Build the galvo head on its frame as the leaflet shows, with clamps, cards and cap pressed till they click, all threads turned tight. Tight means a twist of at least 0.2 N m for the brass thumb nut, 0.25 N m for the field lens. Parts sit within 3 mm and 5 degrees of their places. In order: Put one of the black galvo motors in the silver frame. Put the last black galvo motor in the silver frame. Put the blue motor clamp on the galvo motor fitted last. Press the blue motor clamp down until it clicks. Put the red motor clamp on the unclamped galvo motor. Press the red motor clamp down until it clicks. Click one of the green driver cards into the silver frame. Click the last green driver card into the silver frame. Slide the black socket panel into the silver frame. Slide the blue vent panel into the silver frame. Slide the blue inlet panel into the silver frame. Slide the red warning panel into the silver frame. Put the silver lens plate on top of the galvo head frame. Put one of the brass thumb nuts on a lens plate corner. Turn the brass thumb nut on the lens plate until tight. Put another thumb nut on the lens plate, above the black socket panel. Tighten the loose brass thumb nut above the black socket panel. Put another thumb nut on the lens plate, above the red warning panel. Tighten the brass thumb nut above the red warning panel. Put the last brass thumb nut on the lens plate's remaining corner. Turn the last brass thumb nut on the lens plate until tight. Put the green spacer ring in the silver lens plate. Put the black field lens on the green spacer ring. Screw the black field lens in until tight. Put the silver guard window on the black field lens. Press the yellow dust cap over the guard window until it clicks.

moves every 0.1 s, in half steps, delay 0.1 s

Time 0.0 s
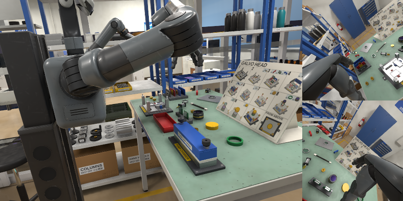C516 R538521466500600500598500522096t517487622i529606624m506607625r482607621e519493372 L476508573500600500403500476096t517513622i529394623m506393625r482393621e388521556

hold
R500496500 L500496500
R500484500e500484500 L500484500e500484500
R500466500e500466500 L499466498e500466500
R499452498e500454500 L499452498e500454500
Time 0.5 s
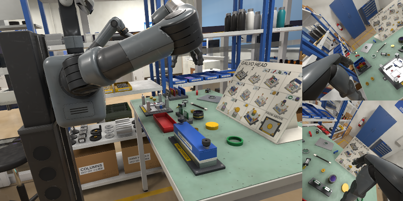C516 R538519466500600500598500522096t517487622i529606624m506607625r482607621e519492372 L476505573500600500403500476096t517513622i529394623m506393625r482393621e388520556

R497446499e498452501 L499446498e504450501
R500454500e500458500 L500454500e503456501
R500458500e500460500 L500458500e503460501
R500460500e500458500 L500458500e500460500
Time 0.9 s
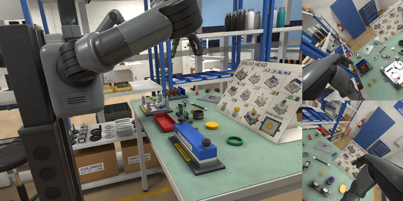C516 R538509465500600501598500522096t517487622i529606624m506607625r482607621e518482372 L476496572500600500403500477096t517513622i529394623m506393625r482393621e389510556

R500460500e500458500 L500460500e500458500
R499458498e500458500 L500460500e500458500
R499460498e500460500 L500460500e498460501
R500470500e502464499 L500468500e495466497
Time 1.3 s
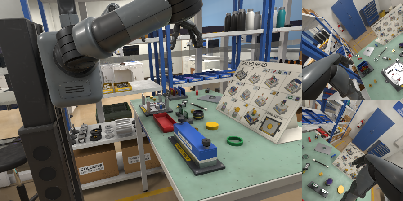C516 R538500465500600500598500522096t517487622i529606624m506607625r482607621e518473372 L476487572500600500403500476096t517513622i529394623m506393625r482393621e389501556

R500486500e502478499 Le495480497
hold
L500500500
hold
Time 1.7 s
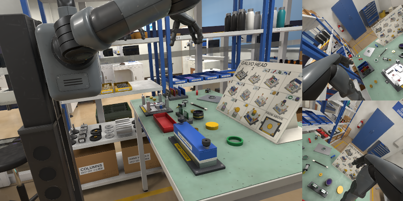C516 R538496465500600500598500522096t517487622i529606623m506607625r482607621e519468372 L476483573500600500403500476096t517513622i529394623m506393625r482393621e388496556

hold
hold
R498500501
R495502504503500503500
R490508507509500510500
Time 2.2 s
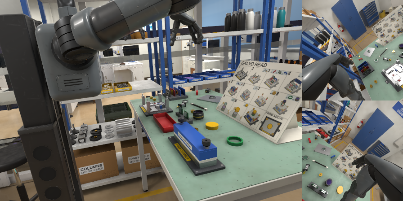C516 R538496466500600501598500522096t517487622i529606623m506607625r482607621e519468372 L476483572500600500403500476096t517513622i529394623m506393625r482393621e388496556

R485512511515502514500
R479514515519502519500
R472516517523502526500
R467514521529504533500
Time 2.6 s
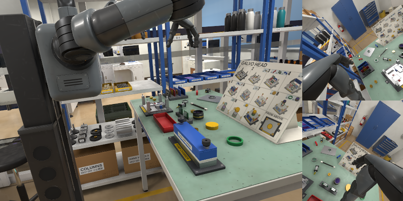C516 R534499469488599512597509522096t517487622i529606623m506607625r482607621e519472371 L476483573500600500403500476096t517513622i529394623m506393625r482393621e388496556

R463512522533508540500
R459506523537510545500
R458498521541512550500
R459488517542516556500
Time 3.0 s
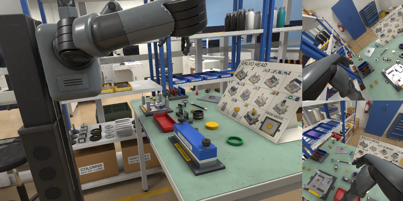C516 R524501475461584537592533521096t517487622i529606623m506607625r482607621e521482368 L476483573500600500403500476096t517513622i529394623m506393625r482393621e388496556

R462476514545520564500
R471464509547524571500
R483452499547528578500
R498444488546530582500
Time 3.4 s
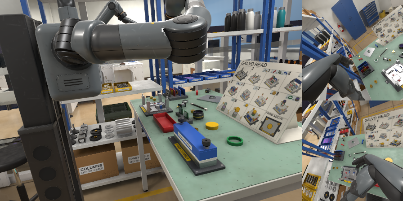C516 R516493478438541567571566525096t517487622i529606623m506607625r482607621e519497361 L476483573500600500403500476096t517513622i529394623m506393625r482393621e388496556

R515436474549532590500e466578456
R534432460548532594500
R553434442547532598500
R573442425546532603500
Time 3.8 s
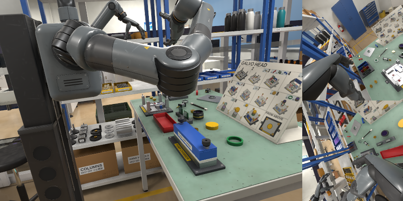C516 R521477473452475584525588541096t517487622i529606623m506607625r482607621e512513353 L476483573500600500403500476096t517513622i529394623m506393625r482393621e388496556

R591454407546532607500e435570453
R604470390546532609500e428562451
R610490376548530607500e421558453
R614510360550530608500e414554458
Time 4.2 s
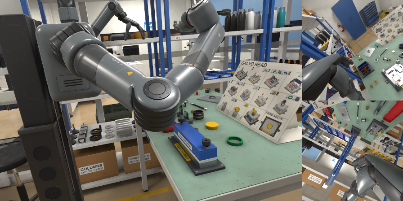C516 R544467451512432572473567569096t517487622i529606623m506607625r482607621e499528342 L476483573500600500403500476096t517513622i529394623m506393625r482393621e388496556

R608530349552528607500e408548459
R601552339553526605500e406538460
R587570335555526598500e403530463
R572584333556528594500
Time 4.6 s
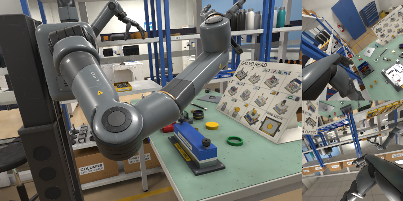C516 R569475417575446539458506590096t517487622i529606623m506607625r482607621e480537333 L476483572500600500403500476096t517513622i529394623m506393625r482393621e388496556

R554596335557528591500
R535600343558526585500
R518604348556528579500
R502602357554528573500
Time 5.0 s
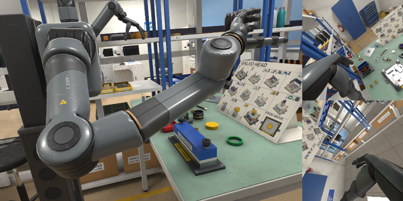C516 R580497382600497509490449586096t517487622i529606623m506607625r482607621e460539326 L476483572500600500403500477096t517513622i529394623m506393625r482393621e388496556

R488600368554528567500
R475594380550530560500
R467588393546530555500
R462578405542528548500
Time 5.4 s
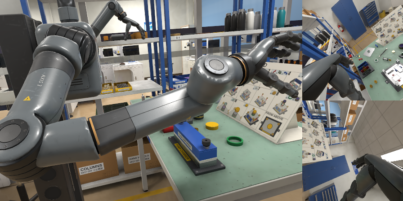C516 R577520353590543498537427558096t517487622i529606623m506607625r482607621e442535321 L476483572500600500403500476096t517513622i529394623m506393625r482393621e388496556

R458568417538526543500e444476494
R457560429535526537500e451478496
R458552440532524534500e457476497
R461542449525520528500e465476496
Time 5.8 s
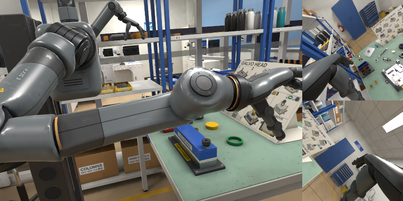C516 R567536336572569499567431527096t517487622i529606623m506607625r482607621e429529319 L476483572500600500403500476096t517513622i529394623m506393625r482393621e388496556

R465534461520518523500
R472528469517514520500
R478520475513512515500
R485512484509508508500
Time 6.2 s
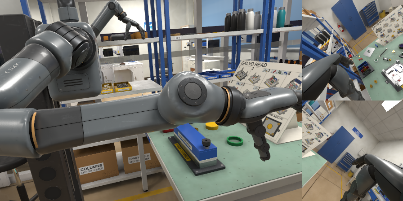C516 R560543328560580503580440508096t517487622i529606623m506607625r482607621e423525318 L476483572500600500403500476096t517513622i529394623m506393625r482393621e388496556

R491506492504504505500
hold
hold
hold
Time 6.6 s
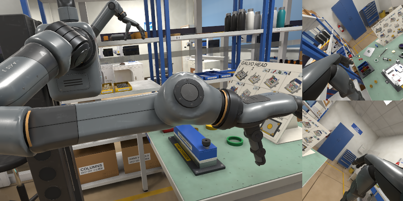C516 R558544327557582503582443504096t517487622i529606623m506607625r482607621e421523318 L476482572500600500403500476096t517513622i529394623m506393625r482393621e388496556

Lm500503500
Lm500519498r501513502
Lm500547484r504545493
Li500501500m500556461r505561469
Lm500541455r503549451
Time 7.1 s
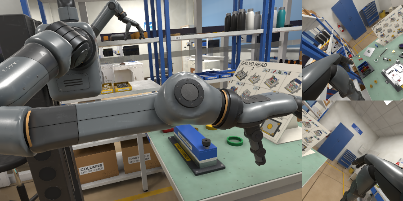C516 R558544327557582503582443504096t517487622i529606623m506607625r482607621e421523318 L476483572500600500403500476091t517513622i529394623m506415622r484410622e388496556

Lm500517467r501523454
hold
Lm500501495r500501491
Lt500499500i500503501r500500497
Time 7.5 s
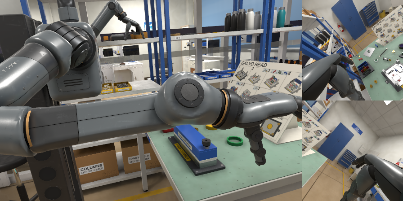C516 R558544327557582503582443505096t517487622i529606623m506607625r482607621e421523318 L476483572500600500403500476071t517513622i529395624m506456576r487460569e388496556

L505504496500502500500t500494502i499512502
L514512490500504500500t500488502i498516502
L529526478500506500500t500486501i499513500
L545540469500510500500t500489500i499510500
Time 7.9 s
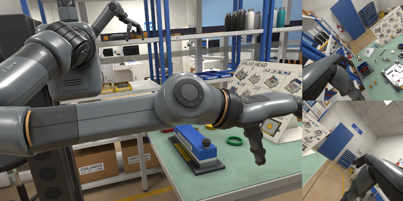C516 R558544327557582503582443505096t517487622i529606623m506607625r482607621e421523318 L477484571500600500402500478060t517507624i528406625m506456575r487460567e388496556

L558550459500514500500t500491499i499510499
L566556455500516500500t500489500i499512500
L569560452499516498500t500487500i499510500
L571562451499516498500t500488500i500505500e516472505
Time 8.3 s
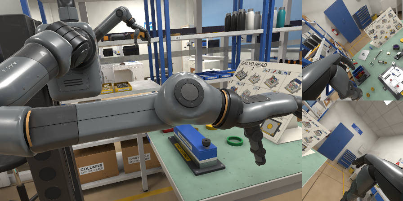C516 R558544327557582503582443505096t517487622i529606623m506607625r482607621e421523318 L491495562499600500401499489036t517491624i526422625m506456575r487460567e390495557

L571562451499518498500t500499500i500503500
L571564451499518498500t501486498i499518496m500500498r500500498
L571562451499516498500t500501500i500501500m500500501r500500499
L571560451499516498500t500498500i500501500m500500501
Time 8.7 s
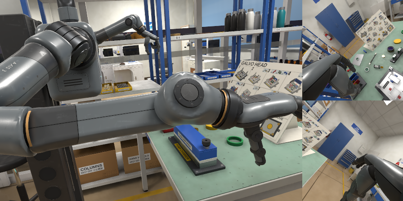C516 R558544327557582503582443505096t517487622i529606623m506607625r482607621e421523318 L506509552500600500400500501018t517480623i525434624m506456574r487459566e395488558

L571560451499516498500i501491502m500500501r500500501
L569560452499516498500
L566558455499516498500
L561552460499514498500i500499500
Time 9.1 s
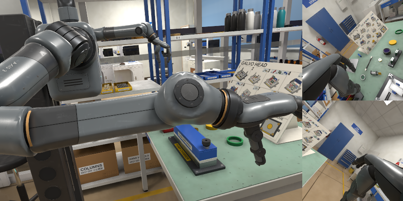C516 R558544327557582503582443505096t517487622i529606623m506607625r482607621e421523318 L521522542499600500401499513023t517481624i526427625m506456575r487459567e407475559

L547540471499510498500
L530524480499506498500
L514512490499504498500
hold
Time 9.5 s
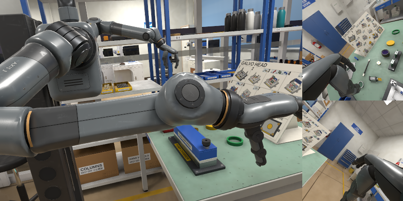C516 R558545327557582503582443504096t517487622i529606623m506607625r482607621e421523318 L530529536500600500402500520024t517481623i526426625m506456575r487459567e419463555

L501500502
hold
hold
hold
B501500502
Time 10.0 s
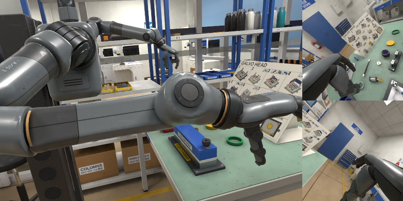C516 R558544327557582503582443505096t517487622i529606623m506607625r482607621e421523318 L531529536500600500402500521024t517481623i526426625m506456575r487459567e420462555

B508500512
B518500529
R508502504500500500500 B529501547
L506506506 B537502560
